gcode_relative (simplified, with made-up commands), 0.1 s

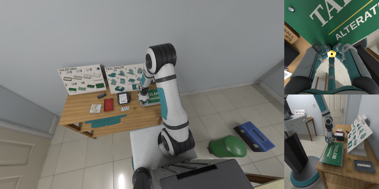R 494 59 870, 0 0 -100, -100 4 0, 20, tips 0 -17 147, 17 -6 146, 11 15 146, -11 15 147, -17 -5 147. Base. Head -11 55. Camera 13 173 1713, 56 -11 -82, -20 -98 0

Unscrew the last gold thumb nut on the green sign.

G91 G1 X0.0 Y0.0 Z0.0 A0.0 B0.0 C0.0 S5.3
M100 (thumb) 0.0 -3.2 1.8
M100 (index) 3.9 -1.0 1.8
M100 (middle) 2.8 3.2 2.5
M100 (ring) -3.7 5.0 3.5
M100 (little) -4.7 -2.2 3.2
